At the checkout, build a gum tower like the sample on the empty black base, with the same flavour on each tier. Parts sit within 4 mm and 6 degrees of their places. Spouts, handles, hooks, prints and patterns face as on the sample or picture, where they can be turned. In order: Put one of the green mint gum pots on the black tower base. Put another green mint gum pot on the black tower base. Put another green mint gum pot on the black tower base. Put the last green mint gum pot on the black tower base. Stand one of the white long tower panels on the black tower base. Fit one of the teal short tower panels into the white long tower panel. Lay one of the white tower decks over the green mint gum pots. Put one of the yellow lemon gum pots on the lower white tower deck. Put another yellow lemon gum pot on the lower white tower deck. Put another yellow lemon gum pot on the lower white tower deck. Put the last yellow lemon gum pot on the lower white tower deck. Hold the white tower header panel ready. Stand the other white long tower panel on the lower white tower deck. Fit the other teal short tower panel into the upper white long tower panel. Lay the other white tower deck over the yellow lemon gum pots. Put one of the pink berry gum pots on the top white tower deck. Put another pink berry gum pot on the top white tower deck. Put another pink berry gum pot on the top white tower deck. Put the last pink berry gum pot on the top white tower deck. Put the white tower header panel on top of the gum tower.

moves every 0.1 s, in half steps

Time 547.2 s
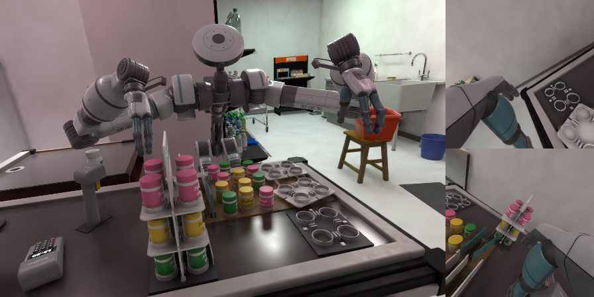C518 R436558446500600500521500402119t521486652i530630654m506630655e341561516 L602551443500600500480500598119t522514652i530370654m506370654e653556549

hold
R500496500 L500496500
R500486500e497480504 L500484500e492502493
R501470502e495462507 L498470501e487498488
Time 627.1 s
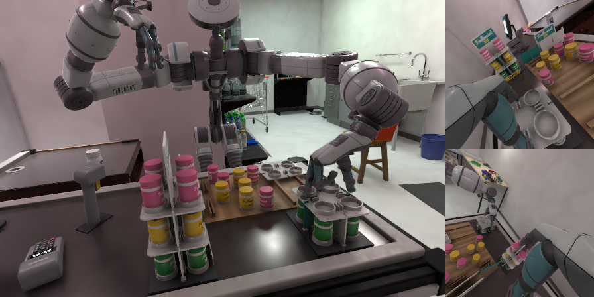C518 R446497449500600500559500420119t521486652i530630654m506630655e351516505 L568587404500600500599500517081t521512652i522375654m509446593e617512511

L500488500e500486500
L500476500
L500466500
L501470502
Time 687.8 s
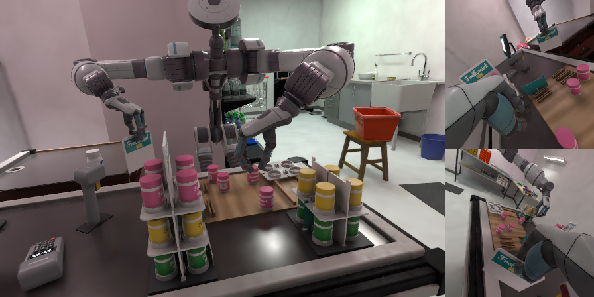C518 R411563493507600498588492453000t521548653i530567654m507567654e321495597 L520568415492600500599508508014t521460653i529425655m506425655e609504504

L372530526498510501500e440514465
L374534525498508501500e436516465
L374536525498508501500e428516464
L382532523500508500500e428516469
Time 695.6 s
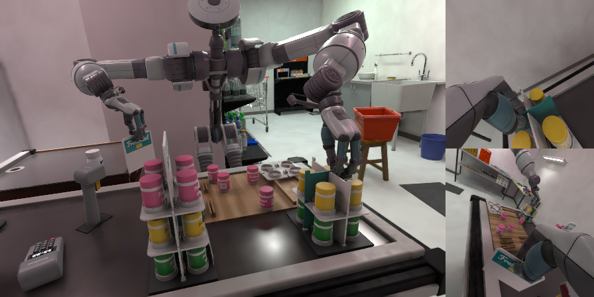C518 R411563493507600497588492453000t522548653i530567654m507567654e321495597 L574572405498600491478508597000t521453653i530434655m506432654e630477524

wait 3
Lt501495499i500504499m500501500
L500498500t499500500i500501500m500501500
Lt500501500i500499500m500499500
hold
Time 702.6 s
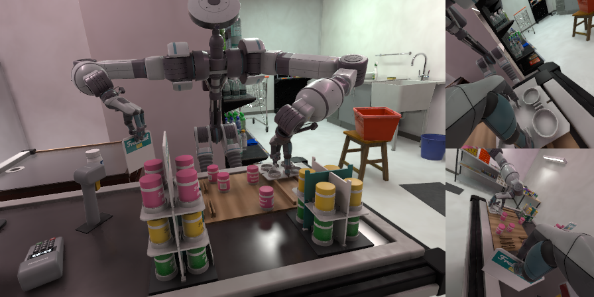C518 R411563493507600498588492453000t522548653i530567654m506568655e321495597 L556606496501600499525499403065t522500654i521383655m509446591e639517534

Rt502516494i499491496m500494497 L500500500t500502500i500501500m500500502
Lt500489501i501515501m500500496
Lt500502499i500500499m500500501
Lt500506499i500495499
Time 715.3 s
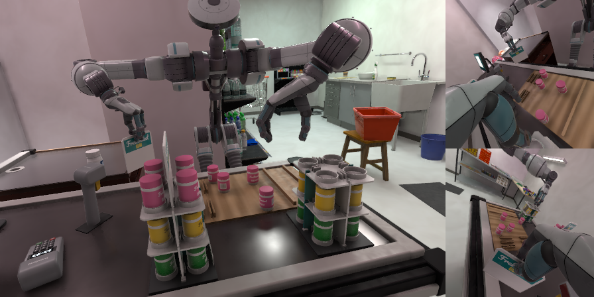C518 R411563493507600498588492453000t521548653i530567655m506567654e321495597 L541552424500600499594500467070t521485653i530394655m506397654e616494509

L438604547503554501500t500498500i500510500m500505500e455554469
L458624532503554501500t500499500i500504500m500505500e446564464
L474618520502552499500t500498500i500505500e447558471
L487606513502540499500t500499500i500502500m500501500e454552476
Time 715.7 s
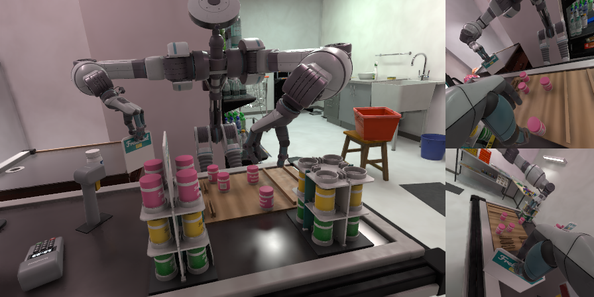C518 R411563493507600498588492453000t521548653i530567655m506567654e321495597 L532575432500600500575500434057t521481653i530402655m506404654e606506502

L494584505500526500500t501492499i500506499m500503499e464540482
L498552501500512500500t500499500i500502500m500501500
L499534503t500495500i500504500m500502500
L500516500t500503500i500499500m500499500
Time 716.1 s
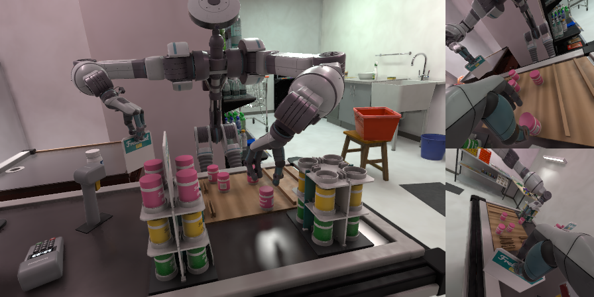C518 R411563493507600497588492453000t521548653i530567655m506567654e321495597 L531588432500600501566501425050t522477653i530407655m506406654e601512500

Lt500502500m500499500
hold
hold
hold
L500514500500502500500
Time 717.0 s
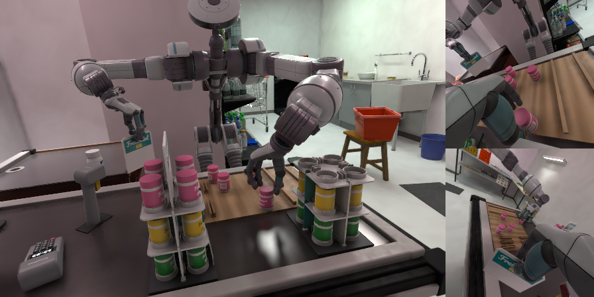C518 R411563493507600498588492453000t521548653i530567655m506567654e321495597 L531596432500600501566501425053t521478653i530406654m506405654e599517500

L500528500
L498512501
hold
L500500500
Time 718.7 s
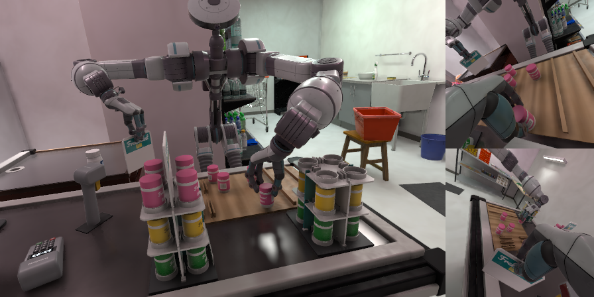C518 R411563493507600498588492453000t521548653i530567654m505568655e321495597 L531596432500600501567500426037t522470653i530413655m505413655e600517500

L504414496500466500500e546454520
L510400493499446503500e564448530
L513402494499432503500e578450544
L517404489501424502500e578448548
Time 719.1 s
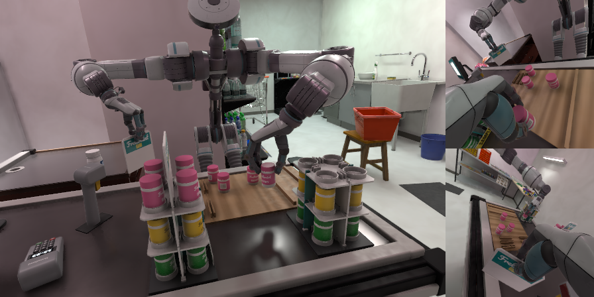C518 R411563493508600497588492453000t521548653i530567654m505568655e321495597 L533576431500600500591500458037t521470653i530413655m505413655e611507506

L520406486501422502500e576448554
L525408479499422503500e569444553
L530410476499424503500e560436553
L537414470499424503500e553434552
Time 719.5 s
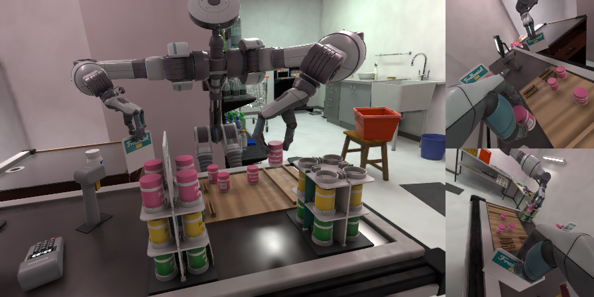C518 R411563493508600498588492453000t521548653i530567654m505568655e321495597 L537560427500600500600500505037t521470653i530413655m505413655e625495516

L542418468498422501500e546430551
L548428462498422501500e534426546
L552426456498424501500
L557438453498424501500
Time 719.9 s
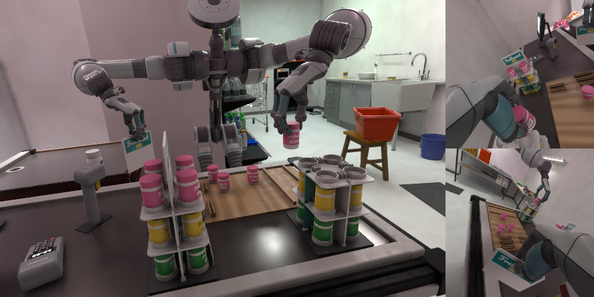C518 R411563493507600497588492453000t521548653i530567654m505568655e321495597 L548542419499600500579501562037t521470653i530413655m505413655e631479525

L562450449497422499500e503422528
L566452444497422499500e489416519
L568456444497424499500e480424510
L570468443499424498500e472432503
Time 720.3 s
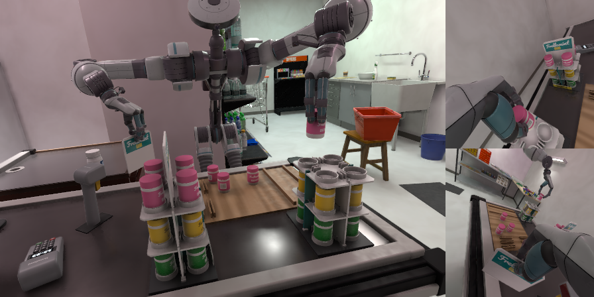C518 R411563493507600498588492453000t521548653i530567654m505568655e321495597 L561533408499600499535501594037t521470653i530413655m505413655e630464529

L571478442499424498500e464442491
L566496444499430498500e461454484
L560516450498436496500e468486476
L549540460498438496500e474516466
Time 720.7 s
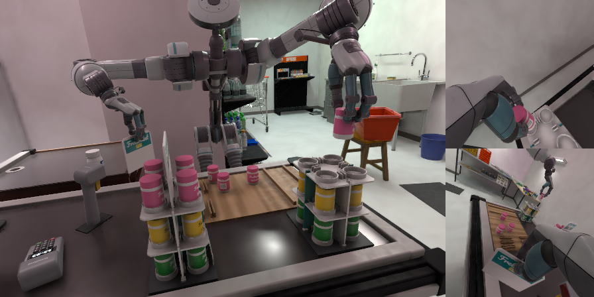C518 R411563493507600498588492453000t521548653i530567654m505568655e321495597 L574533398499600499487500599037t521470653i530413655m505413655e623456526

L539558467498442496500
L527570478499454498500
L516570487499468498500
L507556496
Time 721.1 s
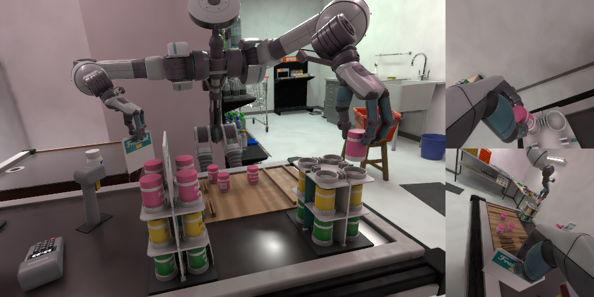C518 R411563493507600498588492453000t521548653i530567654m505568655e321495597 L579547394499600499459500591037t521470653i530413655m505413655e619462519

L502534499498494496500t501495499m500502499e490506489
L500516500
hold
hold
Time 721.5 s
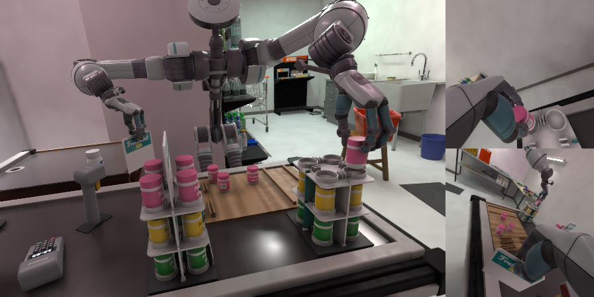C518 R411563493507600497588492453000t521548653i530567654m505568655e321495597 L579550394500600498458502591036t522470653i530413655m505414654e618463518

hold
hold
L501508502
L501516502503500501500
L501524502
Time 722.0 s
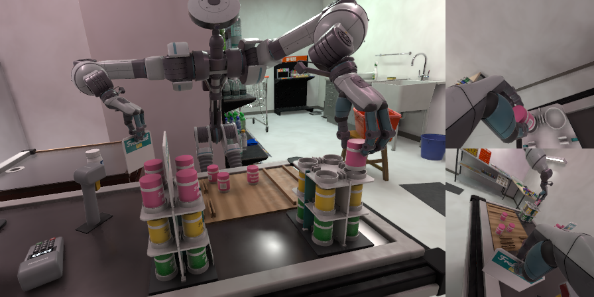C518 R411563493507600497588492453000t521548653i530567654m505568655e321495597 L579552394500600500458500591036t522470653i530413655m505414654e618464517

L500522500e508524498
L500520500e513532500
L501518502e512526501
L502508499e507516501
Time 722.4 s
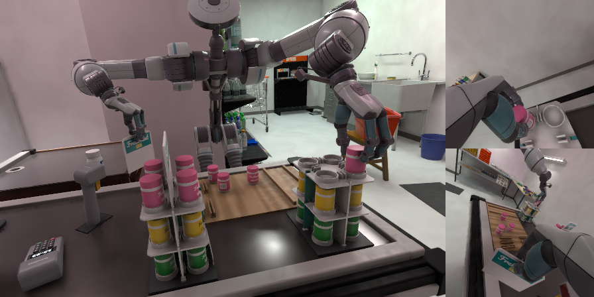C518 R411563493507600498588492453000t521548653i530567654m505568655e321495597 L579556394500600500458500591036t522470653i530413655m505414654e620469517

L500504500e503506501
Le501500502
hold
Lt500496500i499503500
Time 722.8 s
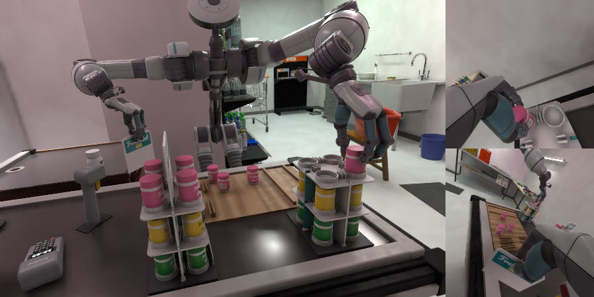C518 R411563493507600497588492453000t521548653i530567654m505568655e321495597 L579556394500600499458501591036t522470653i530413655m505414654e620469517

Lt500499500i500501500m500501500
L502498499t500501500i500499500m500499500
hold
Li500499500m500498500
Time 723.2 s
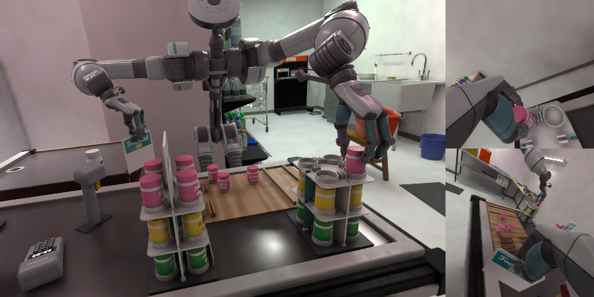C518 R411563493507600498588492453000t521548653i530567654m505568655e321495597 L579556394500600500458500591040t522472653i530412655m505413654e620470517

Lt500501500i500499500
Lt500503500i500497500m500497500
Lt500507500i500492500m500493500
L501498502i500494500
L501486502t500504500
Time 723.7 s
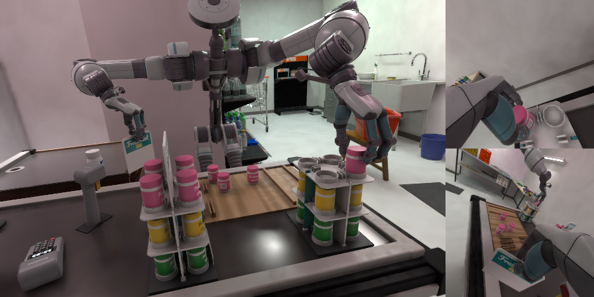C518 R411563493507600498588492453000t521548653i530567654m505568655e321495597 L579556394500600500458500591051t521478653i530405655m505407654e620470517

L500472500t500501500
L498452501500502500500
L494440510500504500500e505472515
L481444534500510500500e516466528
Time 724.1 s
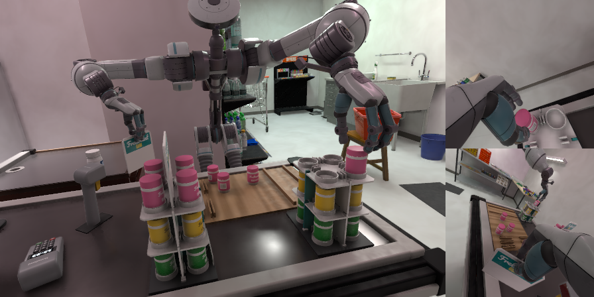C518 R411563493507600498588492453000t521548653i530567654m505568655e321495597 L579547394500600499459501591053t521479653i530405655m505405654e621466519

L463464559501520502500e529470539
L449498586501534502500e544488547
L438522600501544502500e553504552
L435542607501550502500e555518551
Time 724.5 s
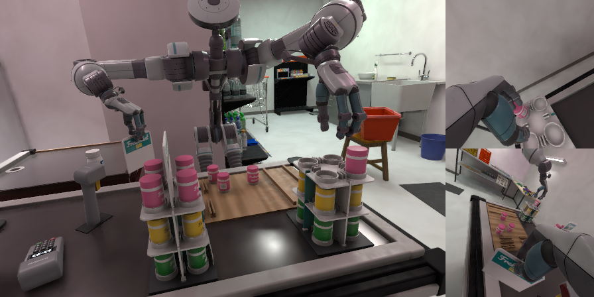C518 R411563493508600497588492453000t521548653i530567654m505568655e321495597 L569545410500600499479501598053t521479653i530405655m505405654e629462528

L435552607503552501500e546522542
L436558604503552501500e541526538
L435560602504552503500e536530531
L434564605504554503500e531530527
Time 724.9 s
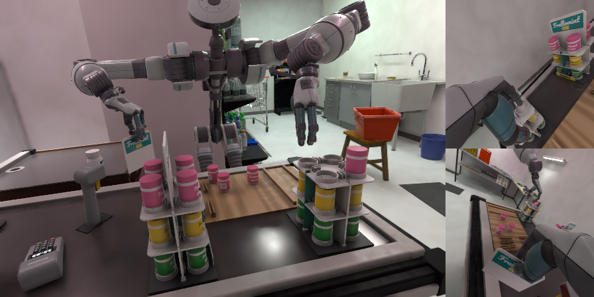C518 R411563493507600498588492453000t521548653i530567654m505568655e321495597 L555556431500600500516500599053t521479653i530405655m505405654e637467536

L436562604504554503500e523528520
L436562604501552502500e519524515
L436562604502552504500e513526509
Rt502516494m501494497 L435562602504552503500e506524499
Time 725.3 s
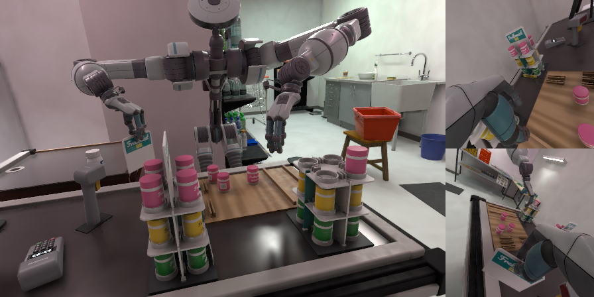C518 R411563493507600497588492453000t521548653i530567654m505568655e321495597 L541567452500600500551500586053t521479653i530405655m505405654e641472540

L437568601503552501500e499526489
L439564593503548501500e494522483
L446564588503542501500e498536483
L455558572503530501500e503560487
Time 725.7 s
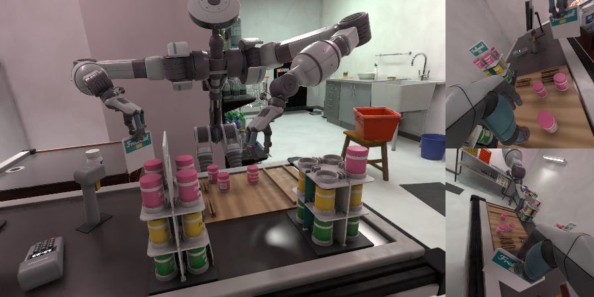C518 R411563493507600498588492453000t521548653i530567654m506567654e321495597 L529581472500600501577499564053t521479653i530405655m505405654e640478537

L466548553503518501500e504554489
L481534530501508502500e501532493
L491532518
L496510504
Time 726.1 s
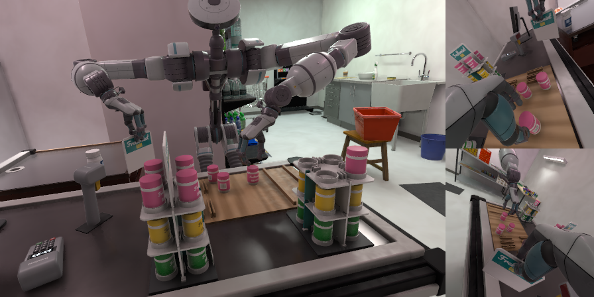C518 R411563493507600497588492453000t521548653i530567654m506567654e321495597 L524588479500600501582499558053t521479653i530405655m505405654e641487535

hold
hold
hold
hold
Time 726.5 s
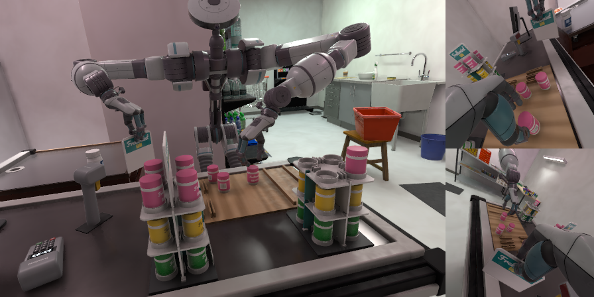C518 R411563493507600497588492453000t521548653i530567654m506567654e321495597 L524589479500600502582499558053t521479653i530405655m505405654e641487535

L500514500
L500530500498500501500
L500544500
L500546500498500501500
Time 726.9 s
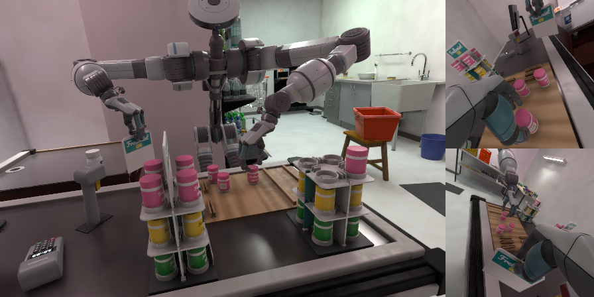C518 R411563493507600498588492453000t521548653i530567654m506567654e321495597 L524595479499600501582500558053t521479653i530405655m505405654e641491535

L501538502
L501528502e498518496
L500514500
hold
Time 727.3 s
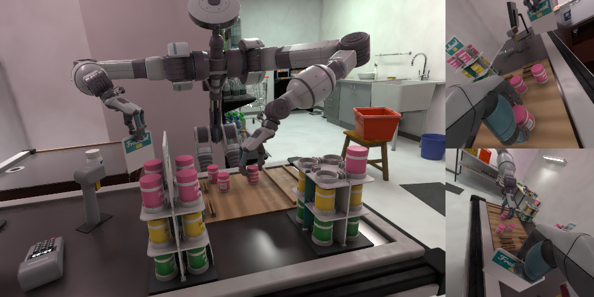C518 R411563493507600497588492453000t521548653i530567654m506567654e321495597 L524600479499600501582500558053t521479653i530405655m505405654e641496534

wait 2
Lt500498500i500503500m500501500
Lt500495500i500506500m500505500
Lt500491500i500509500m500508500
Lt500489500i500511500m500510500
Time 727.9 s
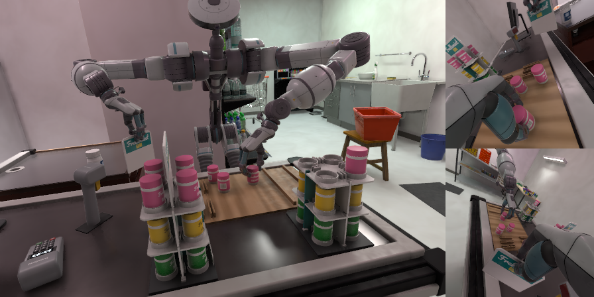C518 R411563493507600497588492453000t521548653i530567654m506567654e321495597 L524600479499600500582500558041t521473653i530412655m505411654e641496534

Lt500490500m500511500
Lt500500499i500503499m500499500
Lt500496498i499504498m501498499
hold
